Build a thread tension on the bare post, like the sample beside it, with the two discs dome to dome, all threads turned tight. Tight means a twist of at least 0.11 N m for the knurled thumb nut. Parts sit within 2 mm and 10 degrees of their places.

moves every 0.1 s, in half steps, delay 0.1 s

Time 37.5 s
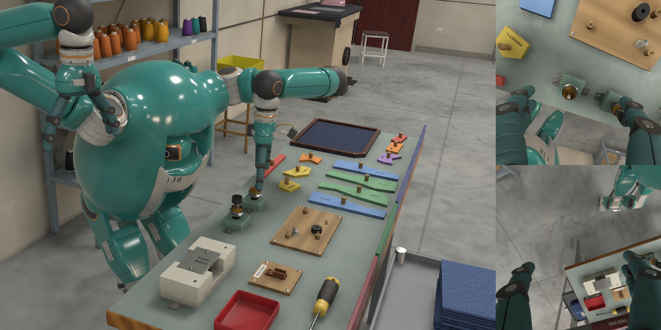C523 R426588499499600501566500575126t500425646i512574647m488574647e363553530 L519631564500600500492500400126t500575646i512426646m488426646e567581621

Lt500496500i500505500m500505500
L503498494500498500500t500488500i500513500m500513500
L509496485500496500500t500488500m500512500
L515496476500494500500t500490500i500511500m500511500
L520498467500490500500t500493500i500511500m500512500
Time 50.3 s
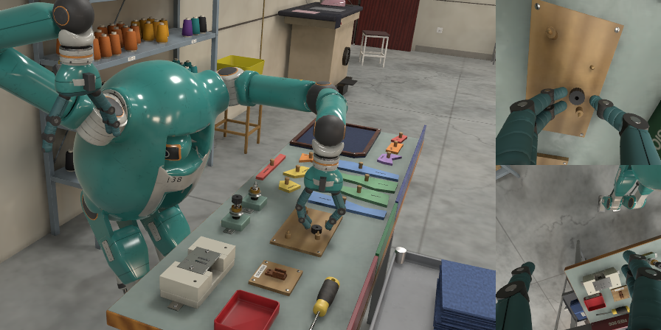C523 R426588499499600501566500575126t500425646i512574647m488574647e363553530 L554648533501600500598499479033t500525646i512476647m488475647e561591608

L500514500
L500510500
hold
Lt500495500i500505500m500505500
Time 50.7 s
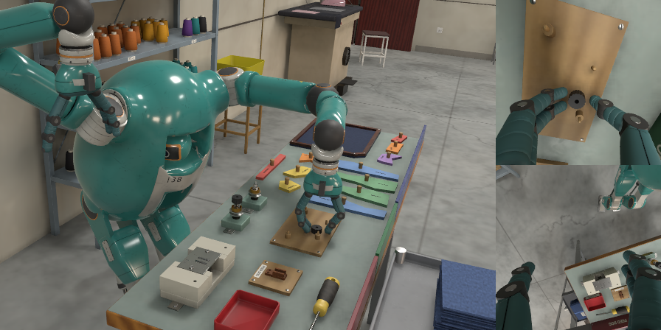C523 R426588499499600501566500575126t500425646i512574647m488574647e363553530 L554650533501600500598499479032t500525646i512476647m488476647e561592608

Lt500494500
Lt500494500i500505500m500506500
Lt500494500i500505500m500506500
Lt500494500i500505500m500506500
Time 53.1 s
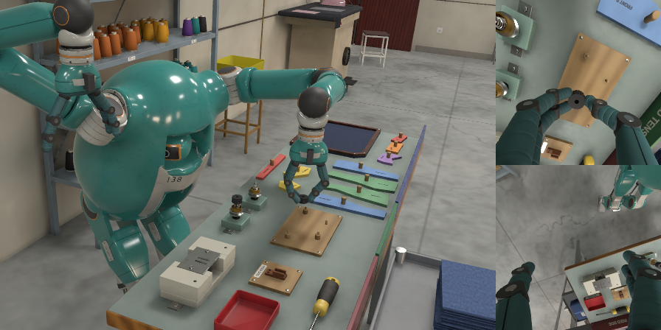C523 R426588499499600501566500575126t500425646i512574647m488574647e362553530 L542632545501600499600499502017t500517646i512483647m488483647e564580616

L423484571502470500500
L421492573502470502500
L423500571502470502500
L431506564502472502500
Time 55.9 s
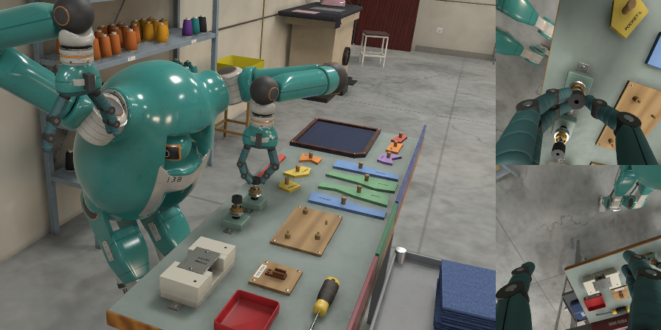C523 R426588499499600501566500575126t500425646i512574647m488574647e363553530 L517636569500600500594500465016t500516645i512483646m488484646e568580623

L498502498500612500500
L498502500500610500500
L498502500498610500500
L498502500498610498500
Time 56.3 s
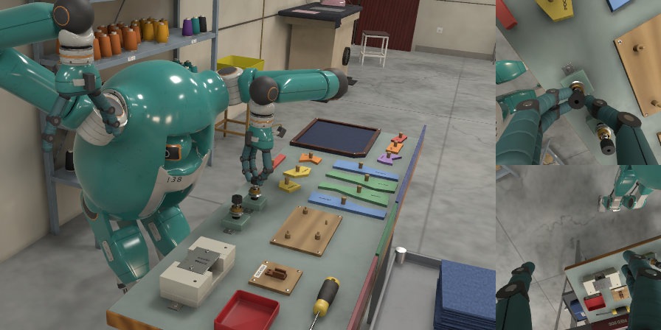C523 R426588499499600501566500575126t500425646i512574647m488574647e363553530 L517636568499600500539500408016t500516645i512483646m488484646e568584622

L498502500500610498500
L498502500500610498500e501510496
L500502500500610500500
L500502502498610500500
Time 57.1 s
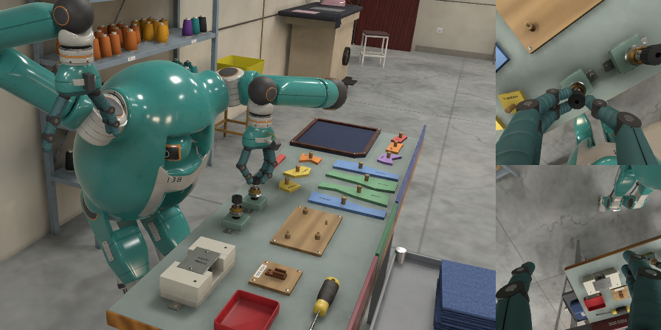C523 R426588499499600501566500575126t500425646i512574647m488574647e363553530 L516636568500600500406500466016t500516645i512483646m488484646e568591620

L502502502498610500500e502510502
L502502500500610500500e499482504
L502502500500612498500
L502502500498612500500e500496502
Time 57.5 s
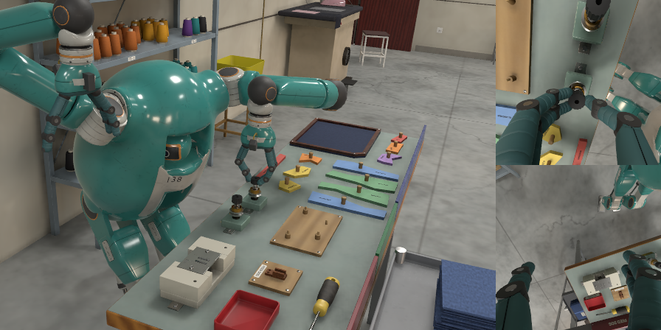C523 R426588499499600501566500575126t500425646i512574647m488574647e362553530 L516636569500600500411500545016t500517645i512484646m488484646e568590621

L502502500498610500500
L502502500500610500500
L502502498500610500500e500502500
L502502498500610500500e501488504
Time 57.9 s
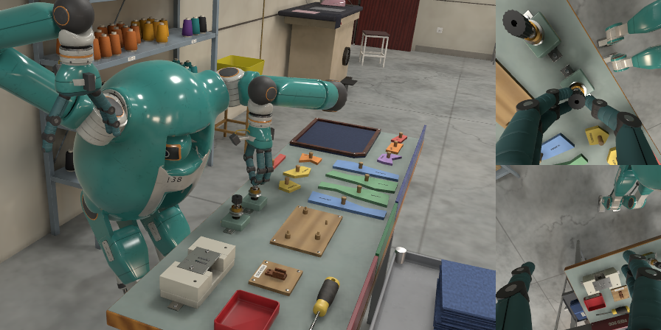C523 R426588499499600501566500575126t500425646i512574647m488574647e363553530 L516636569500600500471499596016t500517645i512484646m488484646e568591621

L502502498498610500500
L502502498498610500500
L502502498500604500500t500489496i500508497m500508497e500512498
L500502498500560500500t500496499i500503499m500503499
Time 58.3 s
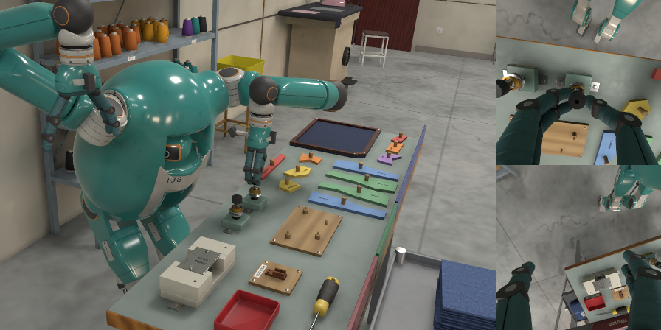C523 R426588499499600501566500575126t500425646i512574647m488574647e363553530 L517636569500600500548500588016t500517645i512484646m488484646e569592621

L500502498500514500500t500501500i500499500m500499500
L500502500500476500500t500502500i500498500m500498500
L500502500500450500500t500503500i500497500m500497500
L498500500500420500500t500503500i500497500m500497500
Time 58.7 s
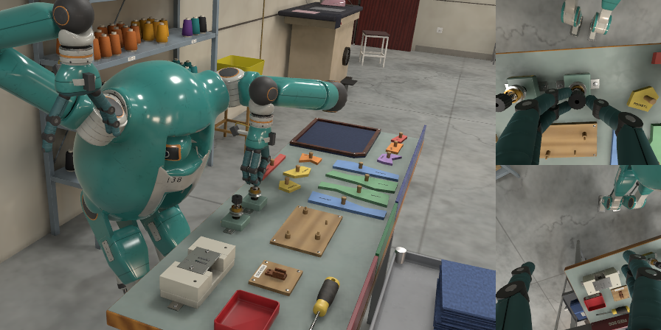C523 R426588499499600501566500575126t500425646i512574647m488574647e363553530 L517636569500600500540500592021t500519646i512481646m488482646e569592621

L498498500500398500500
L498500500500388500500i500499500e499478504
L498500500500386500500
L498500500500384502500t500501500
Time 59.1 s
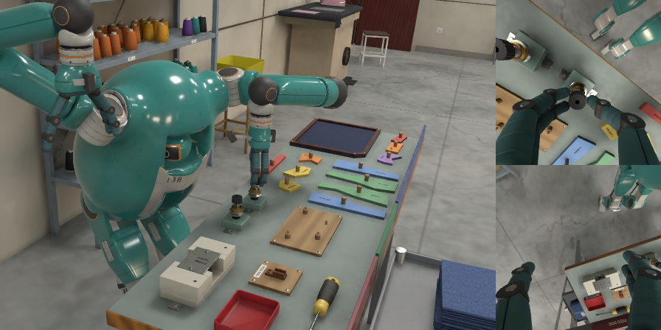C523 R426588499499600501566500575126t500425646i512574647m488574647e363553530 L516636569500600500463500593025t500521646i512480646m488480647e568588621

L500500500502386502500
L500500498502386502500
L498500498500386500500e498480502
L498500498500386500500
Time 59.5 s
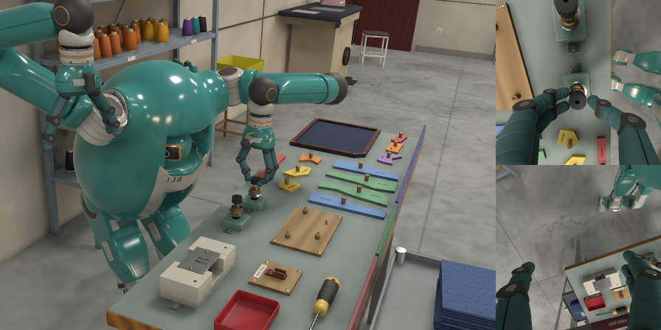C523 R426588499499600501566500575126t500425646i512574647m488574647e363553530 L516636569500600500406500534026t500522646i512480646m488480647e568585622

L500498498500388500500
L500500498500386502500
L500500498500386502500e499480506
L500500500502388500500
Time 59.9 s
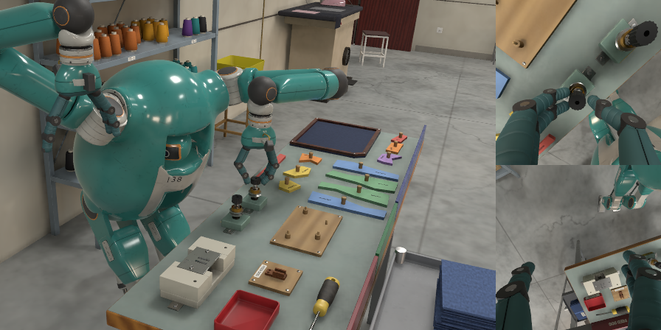C523 R426588499499600501566500575126t500425646i512574647m488574647e363553529 L516636568500600500412499453026t500522646i512480646m488480647e568582623

L500500500502388500500
L500500498500386500500
L502500498500386500500e497482507
L502500500500386502500
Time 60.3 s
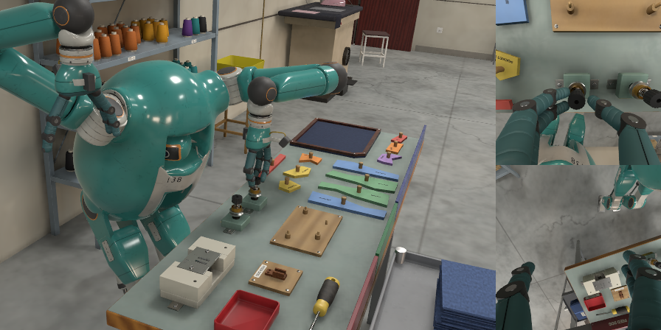C523 R426588499499600501566500575126t500425646i512574647m488574647e363553530 L516636568500600500476500403026t500522646i512480646m488480647e567578623

L502500500500386502500
L502500500502386500500e497478506
L502500500502386500500
L502500500500386500500
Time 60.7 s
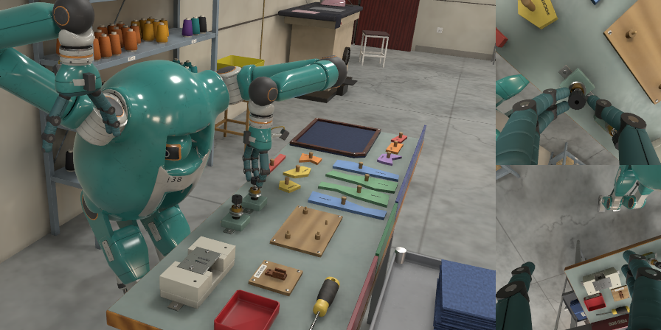C523 R426588499499600501566500575126t500425646i512574647m488574647e363553530 L517636568500600500556500417026t500522646i512480646m488480647e566574624

L500500500500388502500
L500498502500396502500e495480505
L502500502502404500500t500495499i500504500m500504500
L502500500500420500500t500494499m500505500
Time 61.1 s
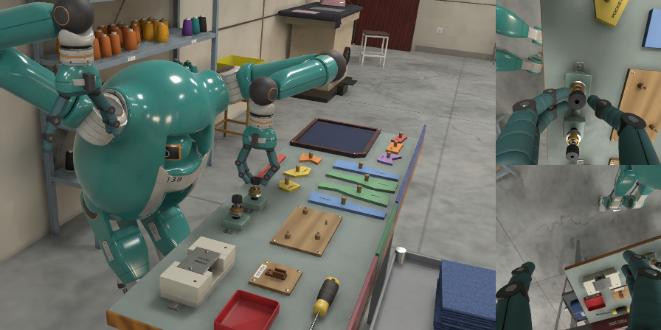C523 R426588499499600501566500575126t500425646i512574647m488574647e362553530 L517636569500600500598500480024t500522646i512480646m488480647e565570625

L500502500500438500500t500494500i500504500
L500500500500460500500t500495500i500499500m500505500
L500500500500480502500t500497499i500502499m500503499
Lt500492497i500507498m500506498
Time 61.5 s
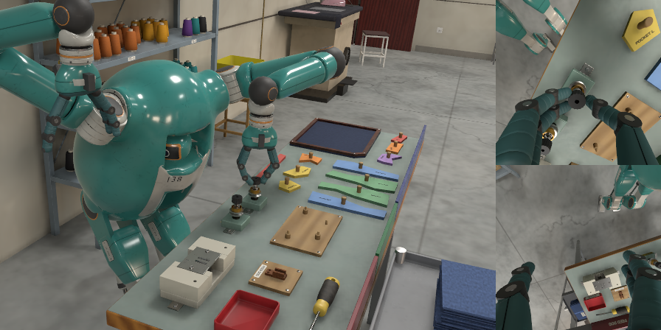C523 R426588499499600501566500575126t500425646i512574647m488574647e362553530 L517636569500600500599500512018t500518646i512481647m488483647e565569625

Lt500489495i500510497m500509496
Lt500491496i500508498m500507497
Lt500490496i500508497m500508497
L500498500500508498500i500508498
L500498500500546498500e498500498
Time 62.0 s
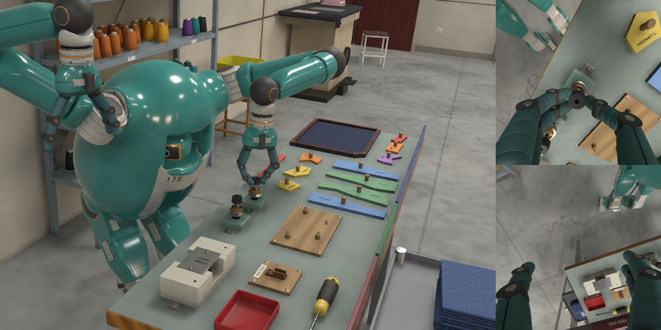C523 R426588499499600501566500575126t500425646i512574647m488574647e362553530 L517636569500600500599500510016t500517645i512483646m488484646e565569625

L500500498500588500500
L500500498500608500500
L498500498498612500500
L498500500498614498500t500489496i500509497m500509497
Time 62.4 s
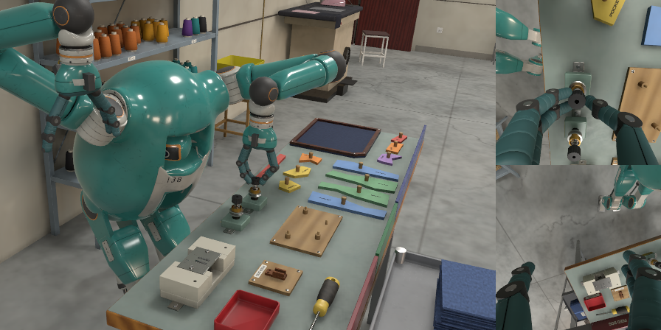C523 R426588499499600501566500575126t500425646i512574647m488574647e363553530 L517636568499600500582501442016t500517645i512483647m488484646e566573624

L500500500498614498500t500488495i500511496m500510497e503514496
L500500500500614498500t500486494m500511496
L500500500500612500500i500511496
L500500500500612500500
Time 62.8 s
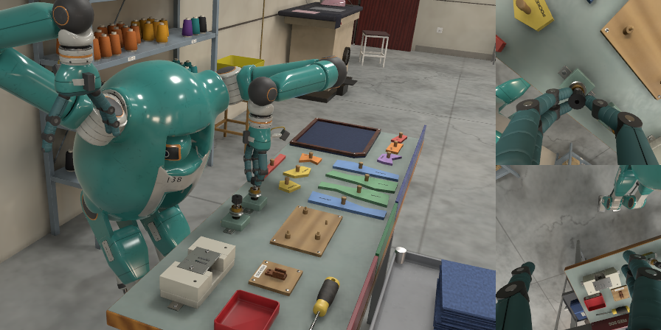C523 R426588499499600501566500575126t500425646i512574647m488574647e363553530 L516636568500600500512500401016t500517645i512483646m488484646e567577623

L500500500498612500500e503514496
L500500500498612498500
L500500500498614498500
L500500500500614500500
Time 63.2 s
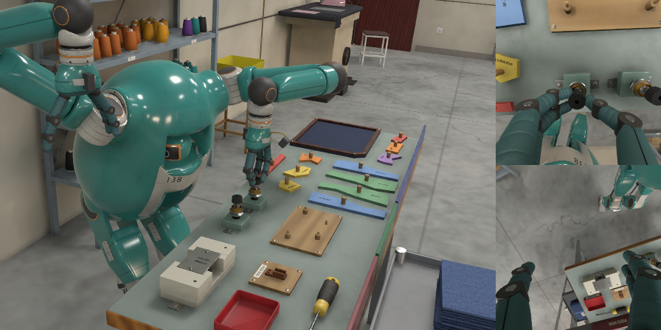C523 R426588499499600501566500575126t500425646i512574647m488574647e363553530 L516636568500600500435500424016t500517645i512483646m488484646e568580623

L500500500500614500500e502512498
L500500500498612500500
L500498500498612500500
L502500500498614500500
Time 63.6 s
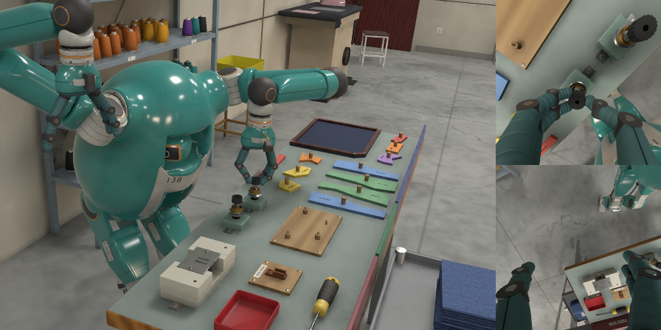C523 R426588499499600501566500575126t500425646i512574647m488574647e363553529 L516636569500600500400500497016t500517645i512483646m488484646e568584622

L502500500500614500500
L500500500500612500500e500510498
L500500498498614500500
L502500498498612500500
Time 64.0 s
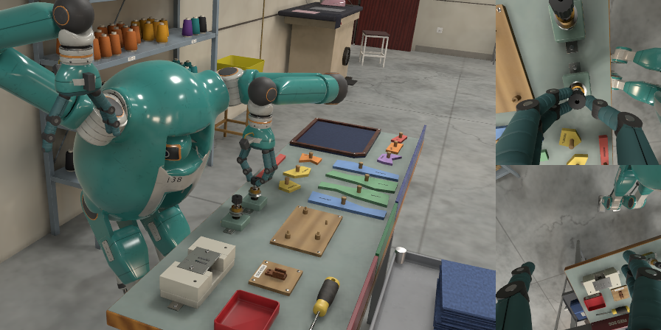C523 R426588499499600501566500575126t500425646i512574647m488574647e362553530 L516636569500600500431500572016t500517645i512484646m488485646e568587622

L502500500500612500500
L500500498500612500500
L500500498498614500500
L500500498498614500500e500508498
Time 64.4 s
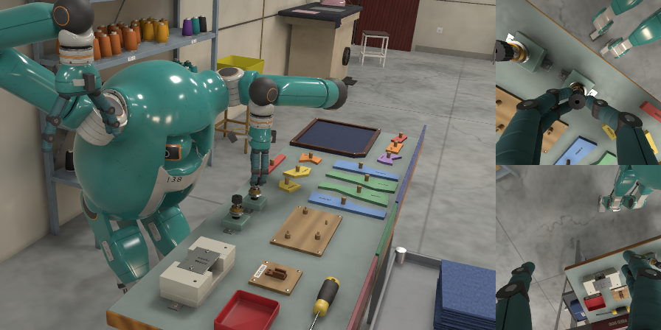C523 R426588499499600501566500575126t500425646i512574647m488574647e362553529 L517636569499600500506500600016t500517645i512484646m488485646e569591621

L500500500498606498500t500489496i500508498m500507498
L500498500500564498500t500496499i500503499m500502499
L500500500500516500500t500501500i500499500m500499500
L498500500500476500500t500502500i500498500m500498500
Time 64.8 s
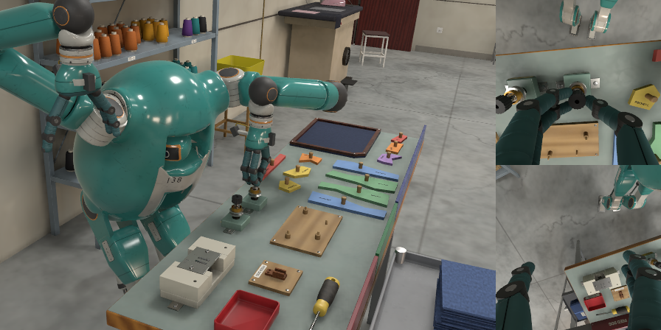C523 R426588498499600501566500575126t500425646i512574647m488574647e363553530 L517636569500600500551500586018t500518646i512483647m488484646e569592621

L498500500500448500500t500503500i500497500m500497500
L498500500502420500500
L500500500502400502500
L500500500500390502500e501484506
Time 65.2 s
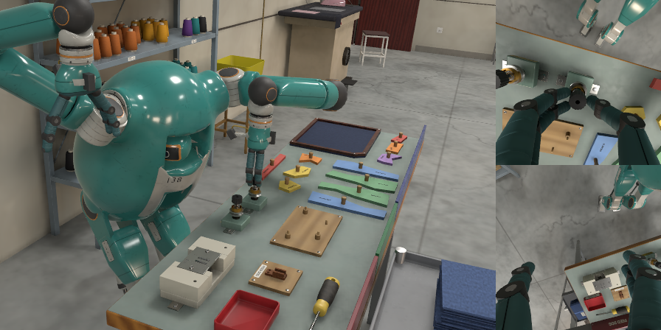C523 R426588499499600501566500575126t500425646i512574647m488574647e363553530 L517636569500600500500500600023t500521646i512480647m488481646e569590621

L498500500500386500500t500501500m500499500
L498500500500386500500
L498500500502386500500m500499500
L498500500500386502500i500499500m500499500e497478504
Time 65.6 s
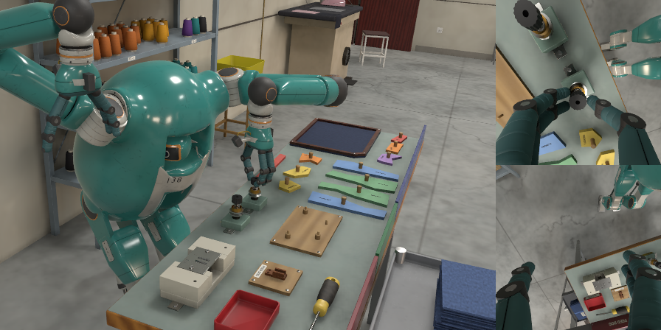C523 R426588499499600501566500575126t500425646i512574647m488574647e363553530 L516636569500600500419500559025t500522646i512480647m488480647e568587621

L498500498500386502500
L500500498500386500500
L500500498502386500500
L500498498502386500500
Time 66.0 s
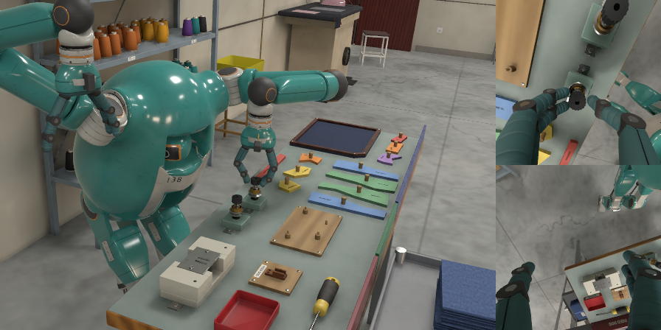C523 R426588499499600501566500575126t500425646i512574647m488574647e363553530 L516636568500600500402500479025t500522646i512479647m488479647e568583622

L502500498500386502500
L500500500500386500500e500478508
L500500500500386500500
L500500498500386500500
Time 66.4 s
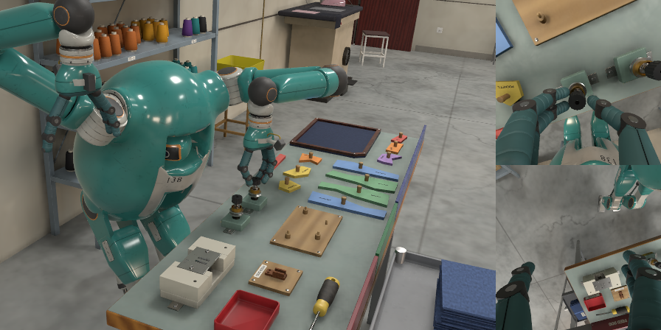C523 R426588499499600501566500575126t500425646i512574647m488574647e363553529 L516636568500600500442500419026t500522646i512479647m488479647e567580623

L502500498500386502500
L502500500502386502500e499480508
L502500500502386502500
L502500500502386500500
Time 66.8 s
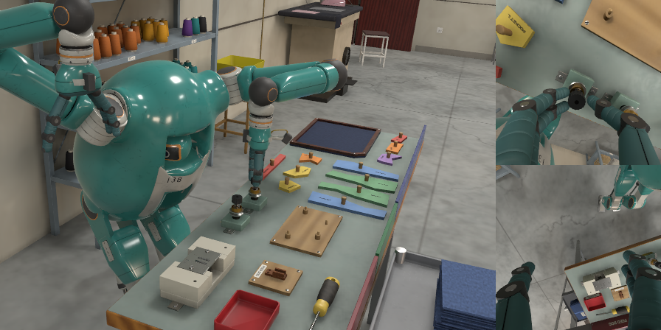C523 R426588499499600501566500575126t500425646i512574647m488574647e363553530 L517636568499600500522500402026t500522646i512479647m488479647e567576624

L502500500500388500500
L502498500500386500500e495478505
L500500502500388500500
L500500502502394500500
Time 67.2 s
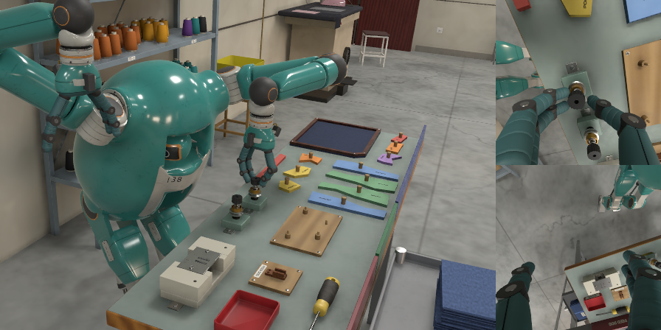C523 R426588499499600501566500575126t500425646i512574647m488574647e363553530 L517636568500600500587500450026t500522646i512479647m488479647e566572625

L500500502502404502500t500495500i500504500m500504500
L502500500500418502500i500505500m500505500e495482505
L502500500500438500500t500495500i500505500m500505500
L500500500500462500500i500502500m500505500
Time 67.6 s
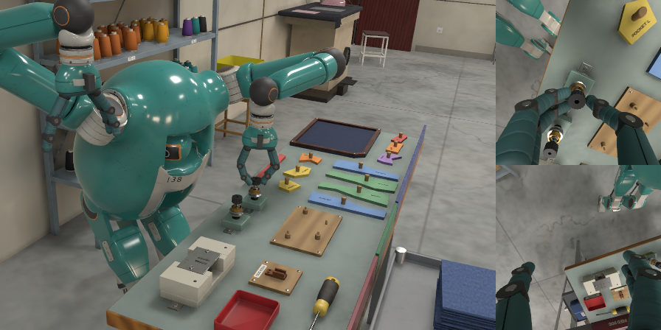C523 R426588499499600501566500575126t500425646i512574647m488574647e362553529 L517636569500600500600500508019t500518646i512482647m488482647e565568625

L500500500500482500500t500496499i500503499m500503499
L500500500500494500500t500491496i500507497m500506497
L500500500500498500500t500486494i500511496m500510496
Lt500488495i500509497m500508497
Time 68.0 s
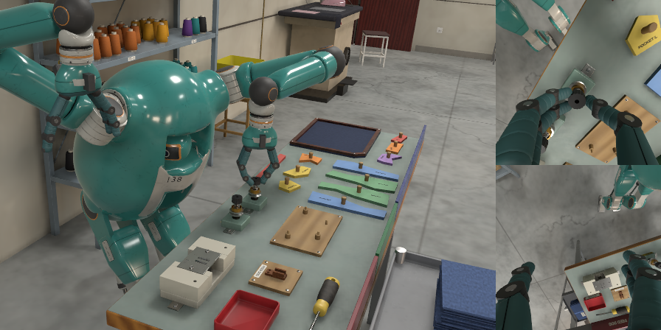C523 R426588499499600501566500575126t500425646i512574647m488574647e363553529 L517636569500600500599500516016t500517645i512483646m488484646e565568625

Lt500488495i500509497m500509497
L500498500500508500500
L500498500500544500500t500490497i500508498m500507498
L500500498500582500500
L498500498500600500500t500490496
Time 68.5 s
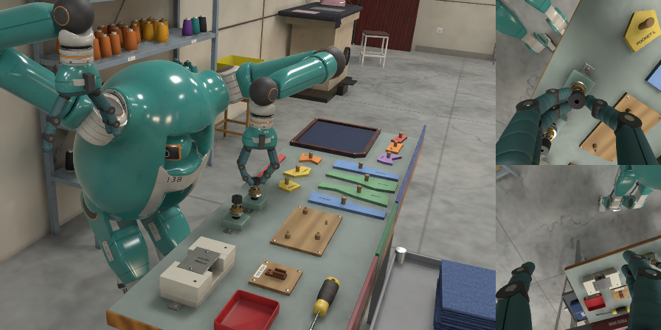C523 R426588499499600501566500575126t500425646i512574647m488574647e362553529 L517636569500600500600500495016t500517645i512483647m488484646e566570625

L498500500498604500500i500508497e503514496
L498500500498606498500t500489495i500509496m500508497
L498500500498606498500i500509497
L500500500500606500500
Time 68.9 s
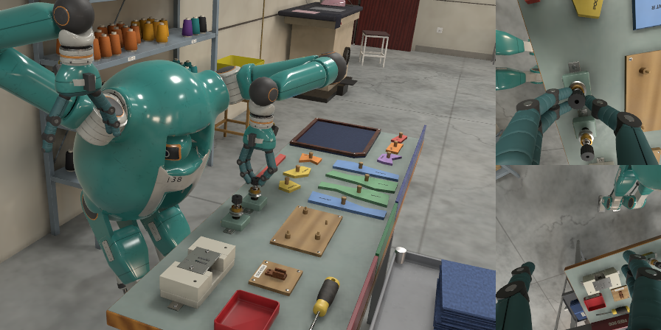C523 R426588499499600501566500575126t500425646i512574647m488574647e362553529 L517636568500600500568500427016t500517645i512483646m488484646e566574624

L500500500500606500500t500488495i500509497m500509497
L500500500500606498500t500490497i500508498m500507498e503512496
L500500500498604498500t500489496i500509497m500508497
L500500500498604500500t500487495i500510497m500509497
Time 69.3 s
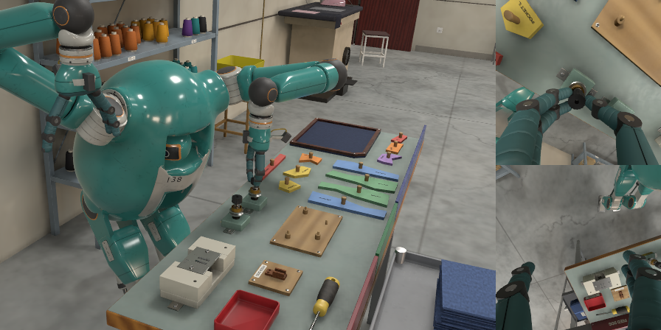C523 R426588499499600501566500575126t500425646i512574647m488574647e362553530 L516636568500600500497500400016t500517645i512483647m488484646e567577623

L500500500500606500500t500486494i500511496m500511496
L500500500500608500500
L500500500498606500500e502514498
L500500500498606500500
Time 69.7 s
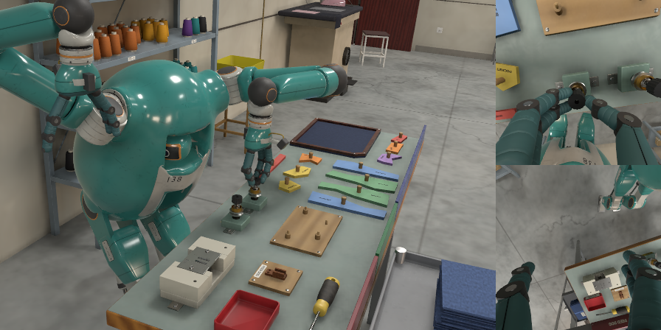C523 R426588499499600501566500575126t500425646i512574647m488574647e363553529 L516637568499600501428500431016t500516645i512483646m488484646e568582622

L502498500498606498500
L502500500498606498500
L502500500498604500500e502512500
L502498500500604500500
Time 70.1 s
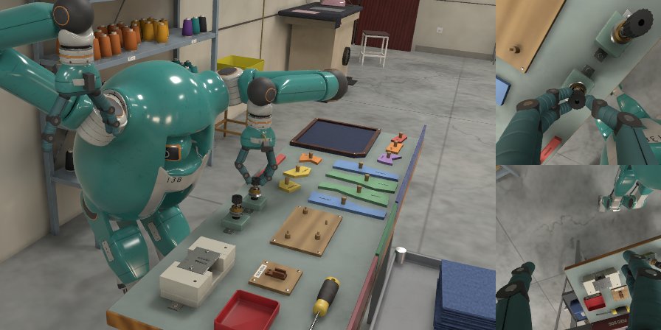C523 R426588499499600501566500575126t500425646i512574647m488574647e363553530 L516637569500600500400500502016t500517645i512483646m488484646e568585622

L502500498500604500500
L502500498500606500500e500510498
L502500498498606500500t500487495i500509497m500509497
L500500498498606500500t500486494i500510496
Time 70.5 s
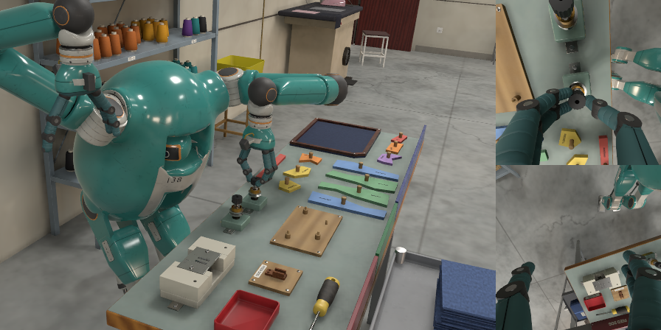C523 R426588499499600501566500575126t500425646i512574647m488574647e363553530 L516637569500600501430499571016t500517645i512484646m488485646e569588622

L500500498498606500500
L500500498500606500500
L500500498500606500500e500508498
L500500498498606500500
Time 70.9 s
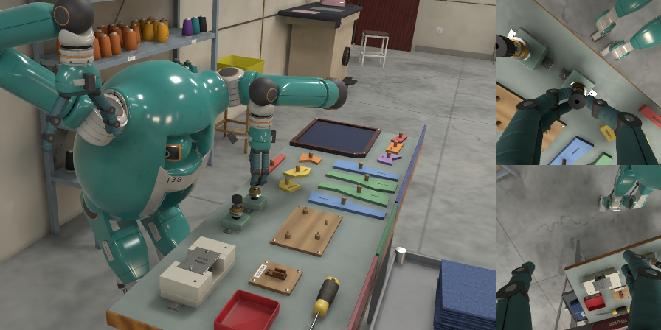C523 R426588499499600501566500575126t500425646i512574647m488574647e363553529 L517637569500600500500500600016t500517645i512484646m488484646e569591621

L500498498498598500500t500489496i500508498m500507498
L500500500500560500500t500496499i500503499m500502499
L498500500500514500500t500501500i500499500m500499500
L498500500500476500500t500502500i500498500m500498500
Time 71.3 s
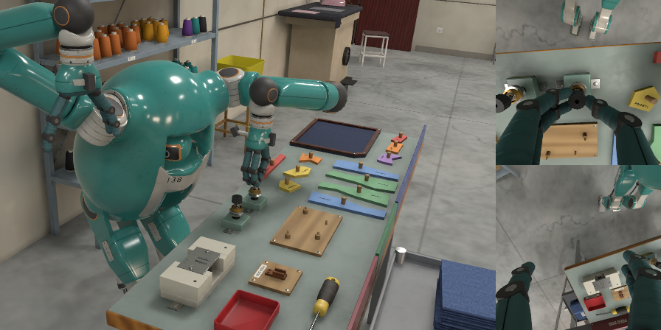C523 R426588499499600501566500575126t500425646i512574647m488574647e363553529 L517637569500600500551500586018t500518646i512483647m488483646e569592621

L498500500500450500500t500503500i500497500m500497500
L498500500500420500500i500497500m500497500
L498500500502398500500t500502500i500499500e501482504
L500500500502390500500
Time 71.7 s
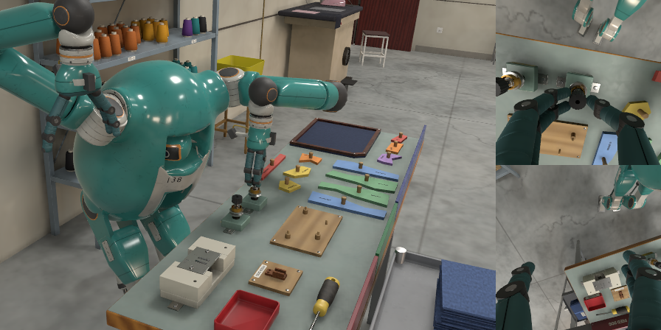C523 R426588499499600501566500575126t500425646i512574647m488574647e363553530 L516637569500600500510500599023t500521646i512480647m488481647e569590621

L500500500500386500500
L498500500500386502500i500499500
L498500500500386502500m500499500
L498500500502386500500e498478502
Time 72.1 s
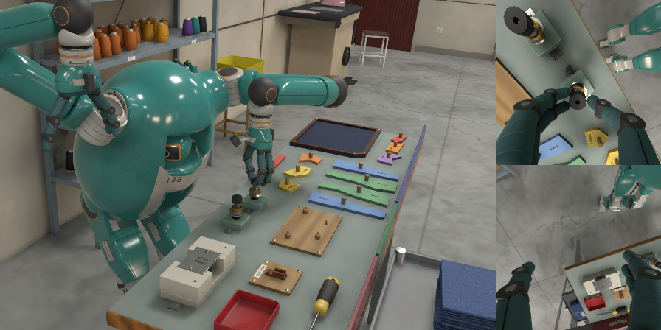C523 R426588499499600501566500575126t500425646i512574647m488574647e363553530 L516637569500600500433500574025t500522646i512480647m488480647e568588622

L498500500502386500500
L500498498500386500500
L500500498500386500500
L500500498500386500500
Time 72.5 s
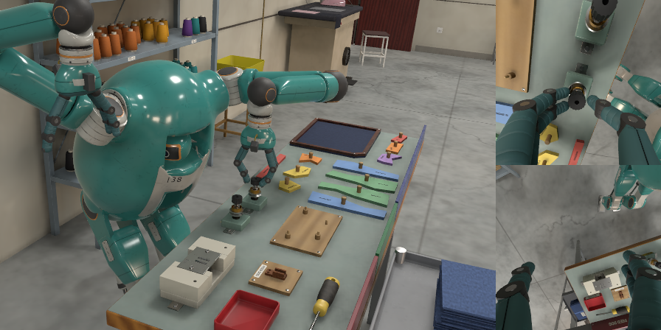C523 R426588499499600501566500575126t500425646i512574647m488574647e363553529 L516637569500600500400500500026t500522646i512479647m488479647e568584622

L500500498500386502500e497482504
L502500498500388502500
L502498498500386500500
L500500500502386500500
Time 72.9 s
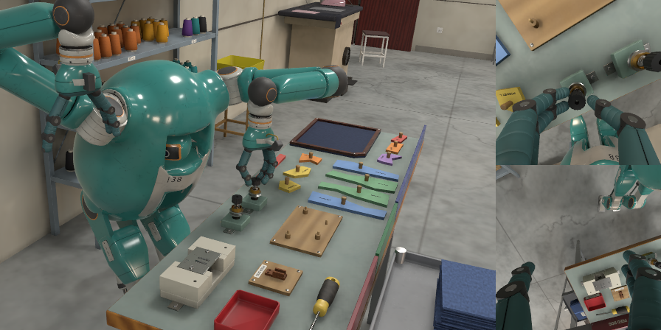C523 R426588499499600501566500575126t500425646i512574647m488574647e362553529 L516637568500600500433500426026t500522646i512479647m488479647e568580623

L500500500502386502500e498482502
L502500500500386502500
L502500500500384500500
L502500500502386500500e497478506
